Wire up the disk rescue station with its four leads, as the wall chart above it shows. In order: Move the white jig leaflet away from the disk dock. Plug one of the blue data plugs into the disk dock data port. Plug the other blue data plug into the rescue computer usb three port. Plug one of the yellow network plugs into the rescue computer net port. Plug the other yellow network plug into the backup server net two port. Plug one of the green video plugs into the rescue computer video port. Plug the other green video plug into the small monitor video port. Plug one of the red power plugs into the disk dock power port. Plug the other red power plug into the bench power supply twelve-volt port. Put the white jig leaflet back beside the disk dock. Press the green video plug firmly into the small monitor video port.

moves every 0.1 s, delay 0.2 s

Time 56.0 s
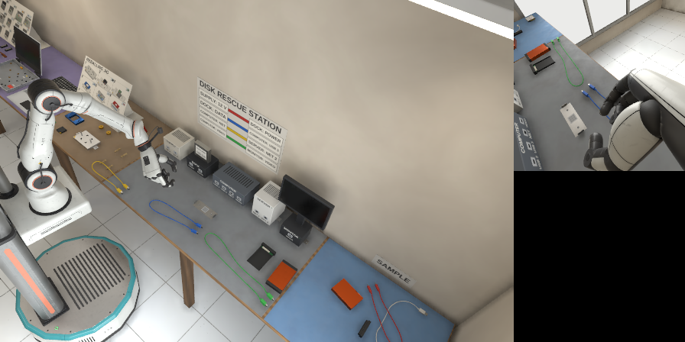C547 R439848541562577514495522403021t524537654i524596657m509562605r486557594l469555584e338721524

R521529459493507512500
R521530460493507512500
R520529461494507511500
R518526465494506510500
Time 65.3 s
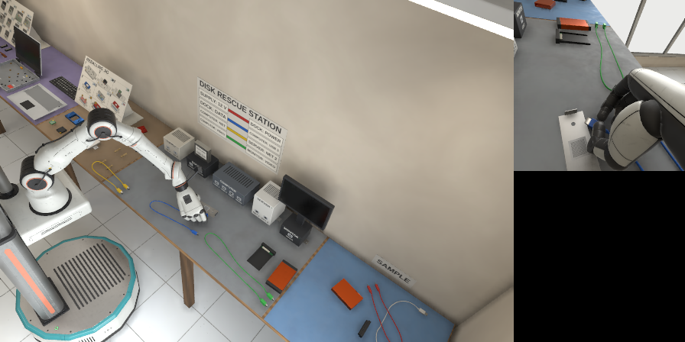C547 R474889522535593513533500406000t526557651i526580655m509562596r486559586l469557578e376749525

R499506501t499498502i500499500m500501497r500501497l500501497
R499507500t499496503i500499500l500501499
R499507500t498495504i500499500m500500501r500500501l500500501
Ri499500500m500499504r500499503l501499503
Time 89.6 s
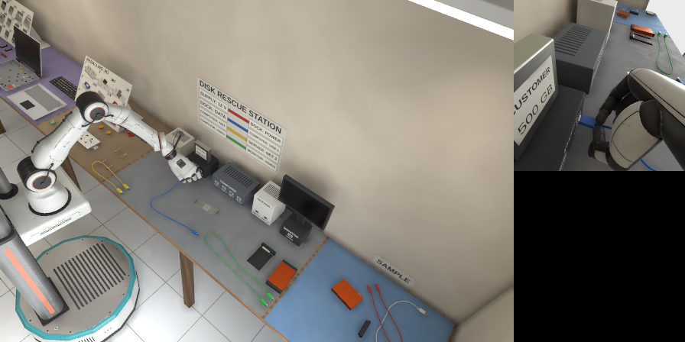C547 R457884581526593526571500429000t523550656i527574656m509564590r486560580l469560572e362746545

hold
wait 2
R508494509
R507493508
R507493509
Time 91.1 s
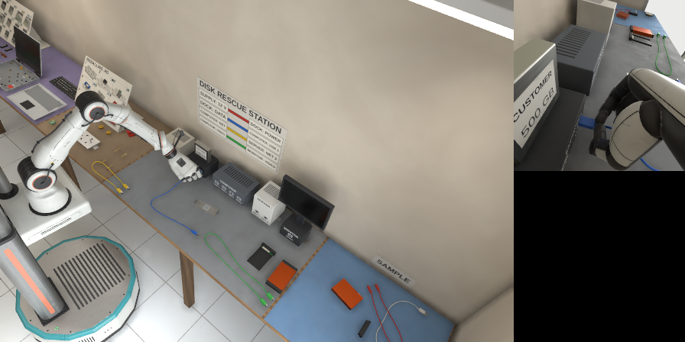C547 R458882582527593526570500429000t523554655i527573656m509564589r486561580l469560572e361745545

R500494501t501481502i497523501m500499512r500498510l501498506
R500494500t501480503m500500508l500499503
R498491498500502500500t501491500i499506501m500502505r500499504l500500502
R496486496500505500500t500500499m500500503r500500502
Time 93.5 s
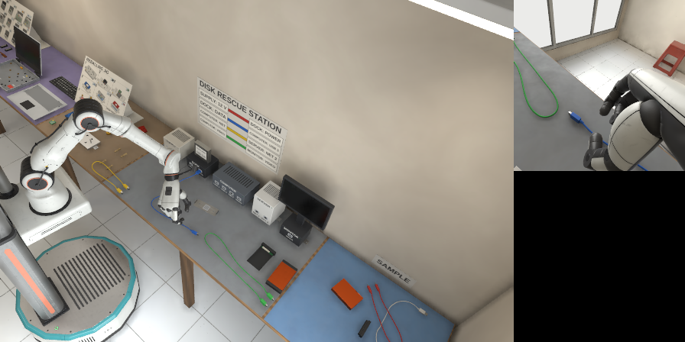C547 R452872505536593490472501404021t524537655i524596656m509562606r486557594l470555585e367739522

hold
hold
hold
R502502499498500501500t500502500i500497500
R505506497496501502500t500508500i501492500
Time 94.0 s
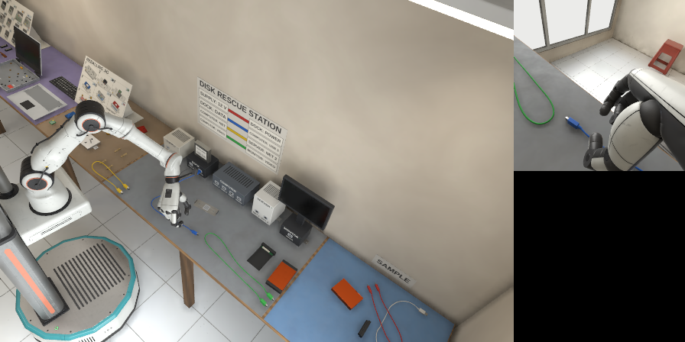C547 R452873504536593489470500405021t524537655i524596656m509562606r486557594l470555585e368739522

R508510496493502502500t500511500i501488500
R512513494491502503500t501509500i501495500
R515517493489502504500i501495500
R517519492487503504500t500500498i501494497m500500498r500500498l500500498
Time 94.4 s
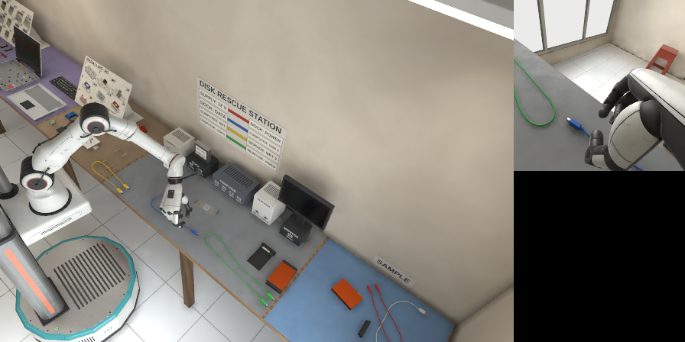C547 R455876502532593481468492406007t524546655i525587657m509562606r486557594l470555585e374747525

R515518493488503503500t500495500i500498500m500501500r499500500l500501500
R512515495491502502500t500501501m500500501r500500501l500500501
R506512497495501501500t501508498i501493498m500500499r500500499l500500499
R502510498t500503500i499500500m499500500r500500501l501500500
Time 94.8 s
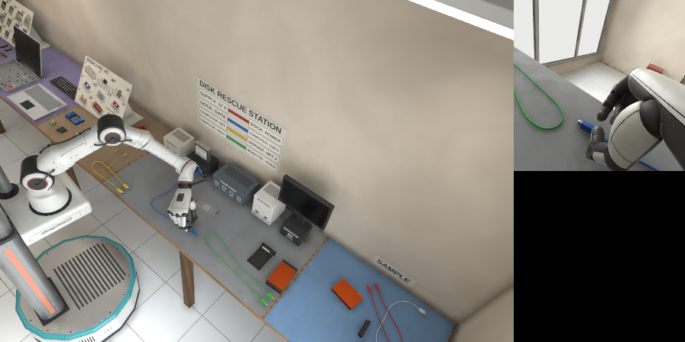C547 R462884498525590464465473410006t524546654i526583656m509562605r486557593l470556584e384765529

R500505499i499502501m500500501r500500501
Rr500500501l500500501
Ri499504503
hold
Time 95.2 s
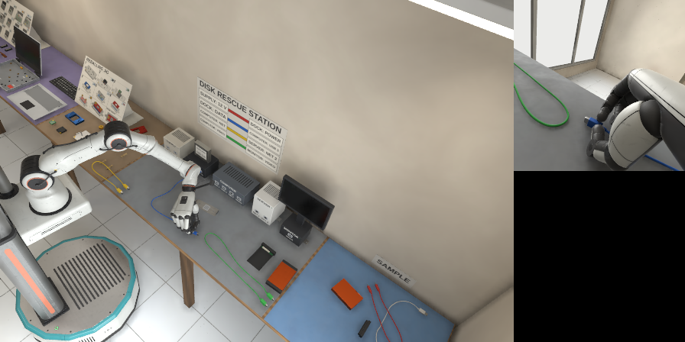C547 R463887497524589461465470411001t525550654i526581655m509562606r486557594l470556585e386768530

Ri499504503
R500501501
R503499506i499504503
R505499509
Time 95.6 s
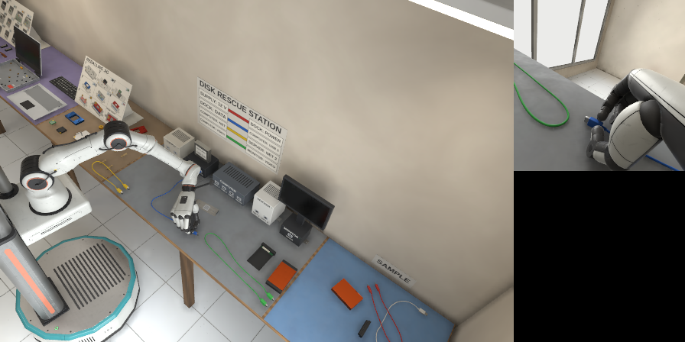C547 R463887497525589461465470411002t525549655i526583656m509562606r486557594l469555585e386768530

R504502509
R501505505i500499500
R497504497
R494502491i500499501
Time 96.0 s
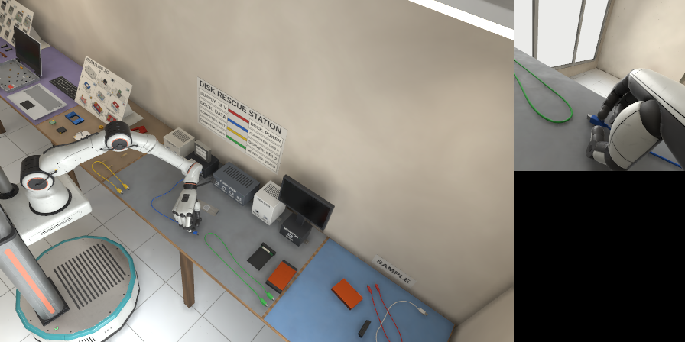C547 R465887501525588460465470411004t525549655i525586657m509562606r486557594l469555585e386771531

R492501489
R492501489
R493502491500501500500i499502502
R495503493500502500500
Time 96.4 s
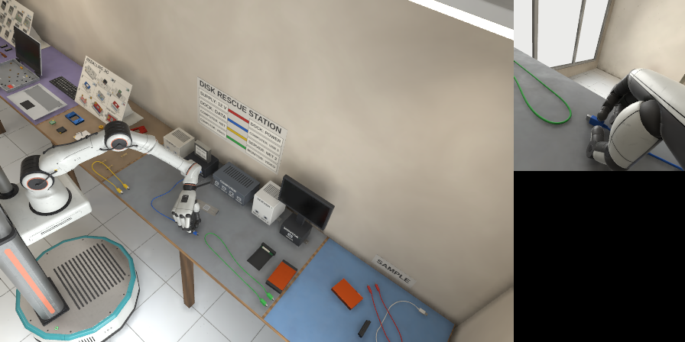C547 R464887498525589461465470411002t525549655i526583656m509562606r486557594l469555585e386768530

R496505494500503500500i499501501
R497504495501503500500
R497502497i500499499
R498502497500501500500t500501500
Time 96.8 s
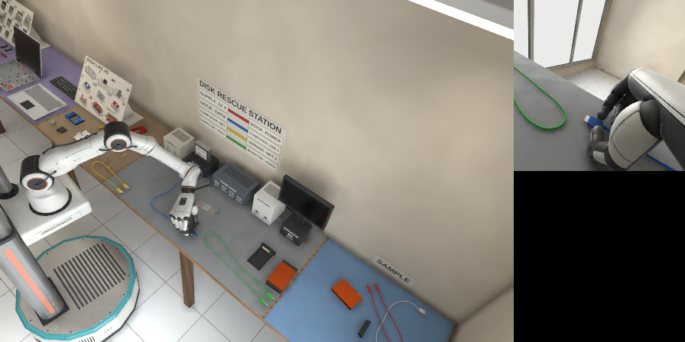C547 R462888495524589460462470412003t525549655i525586658m509562606r486557594l469555585e386768528

R498500497499501500500i500498499
R497499496499502500500
R494500493499505500500
R492500491500506500500t499501500
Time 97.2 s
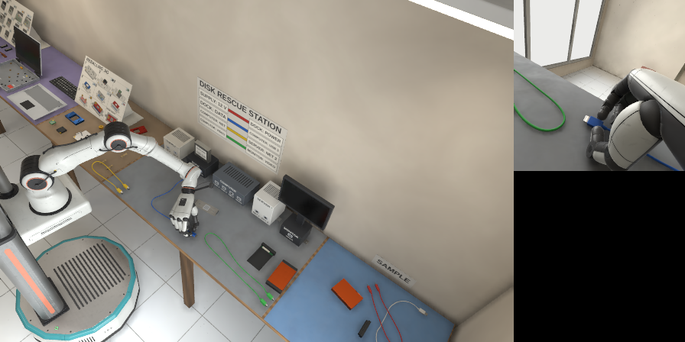C547 R462888494523589460461471413003t525549655i525585657m509562606r486557594l469555585e386768528

R493500493500506500500
R494500494501505499500
R495502495507503496500
R496503495512502493500
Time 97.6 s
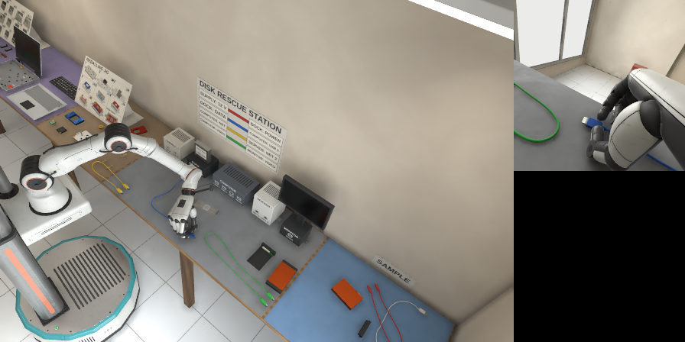C547 R459888491520589459453472416002t524549655i525584657m509562606r486557594l469555585e387769526

R496502495515501491500
R497502497514500492500
R497503498509500495500
R498504499504500498500
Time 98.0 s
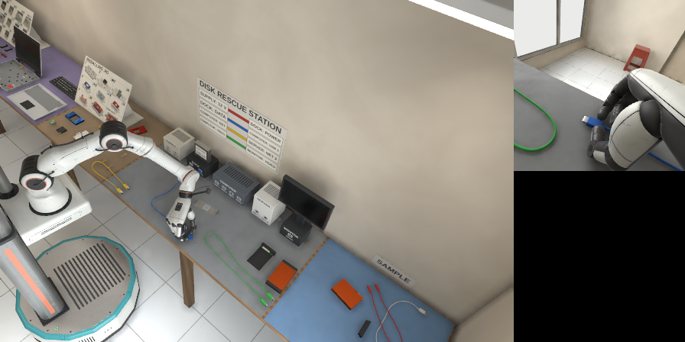C547 R458890490529592475449493414002t524549655i525584657m509561606r486557594l469555585e383758520

Ri500499499
R498503500501500500500
hold
hold
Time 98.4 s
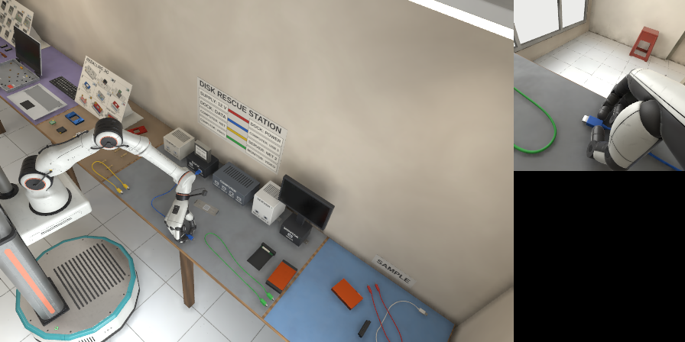C547 R458890490533593480449500414002t524550654i525584656m509561606r486557594l469555585e382756519

Rt500507497i501493497m500500498r500500498l501500499
Rt502517492i503484492m500500496r500500496l501500496
Rt503526486i505476485m500499495r500500496
Rt503527486i505476485m500500495r500500496l501501496
Ri505475485m500500495r500500496l501501496
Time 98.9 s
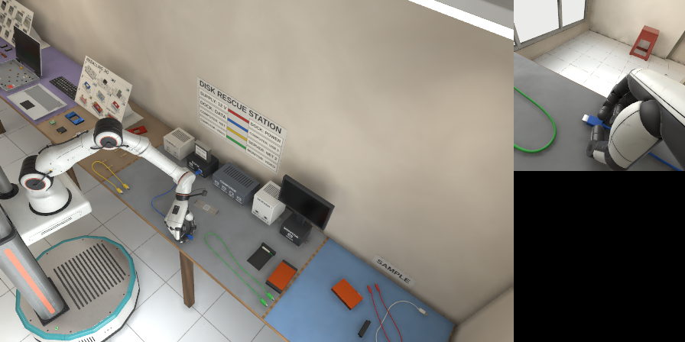C547 R458890491533593481449500414001t525550653i526583656m509561602r486557591l470556581e382756519

Rm500500496r500500496
Rm500500496r500501496l500501497
Rm500500496r500501496l500501497
Rm500500496r499501496l500501497
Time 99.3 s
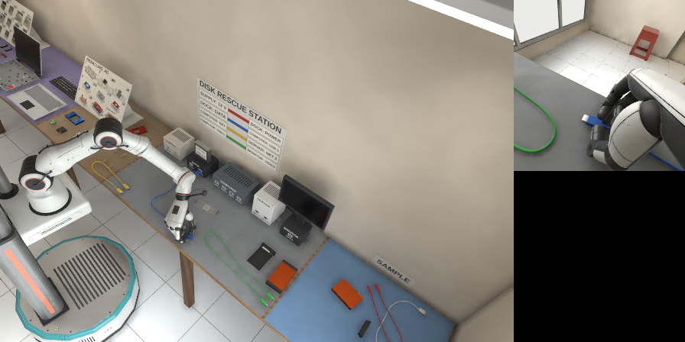C547 R458890491533593481449500414000t525551654i526583656m509561596r486557586l470557577e382756519

Rm500501496r499501496l500501497
hold
R499500499m500502498r500502498l500501498
R499497499500497500500
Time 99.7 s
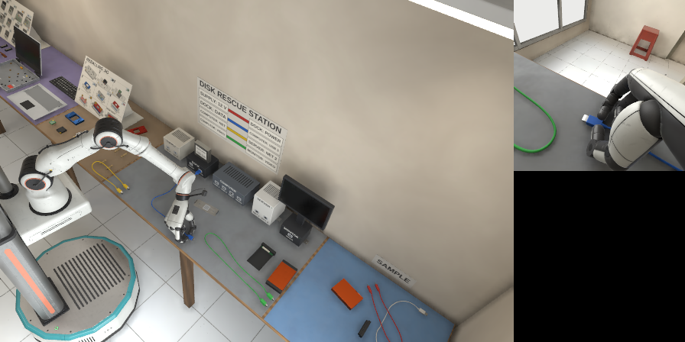C547 R458890491533593481449500414001t525551654i526583656m509562591r486558581l469558573e382756519

R499491499500494499500
R499482500500490499500t504525486i505476485m500501499r499502499
R499476503500487498500
R502476508500485498500t504526485i505475484
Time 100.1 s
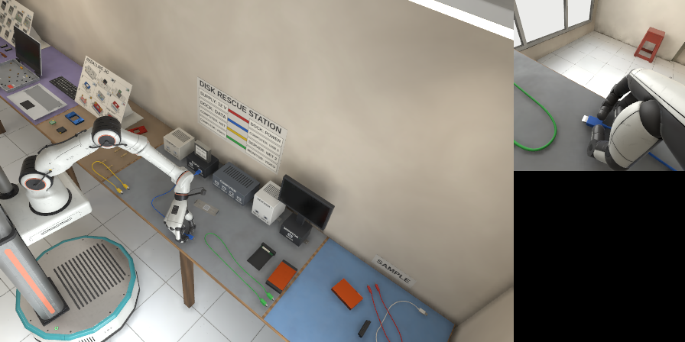C547 R458887491535593484457501410001t524551654i525583656m509564589r486560580l469559572e379751518

R505478513500484498500
R506481517500484498500
R508481519500483498500
R508481520501483498500
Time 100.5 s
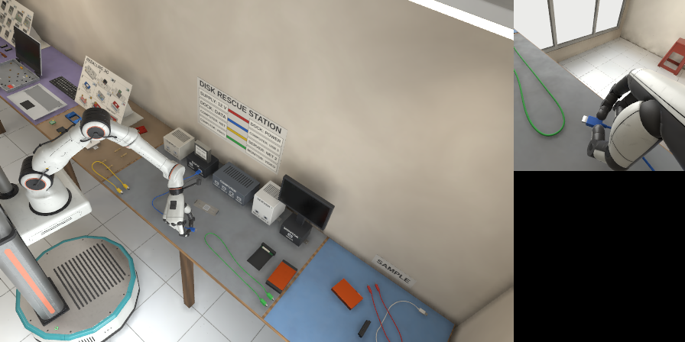C547 R461878496540592494480502402001t524551654i527583656m509564589r485561579l469559572e371742518

R508482520501483497500
R509482521501482497500
R509484521501483498500
R510486522501482498500
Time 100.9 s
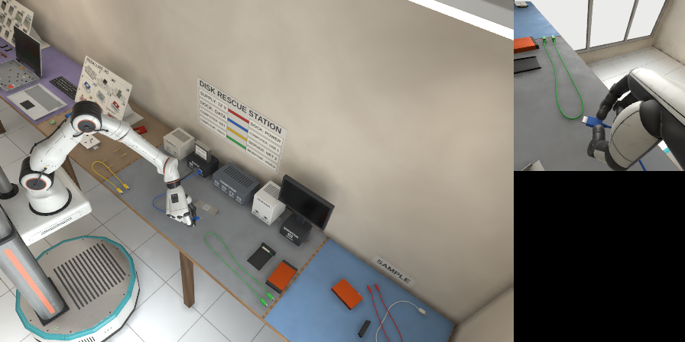C547 R465870506543590506507503400001t524551654i527583657m509564589r485561579l469559572e365735518

R510490523501483497500
R510495523501483497500
R512499524501482497500
R512503525501482497500
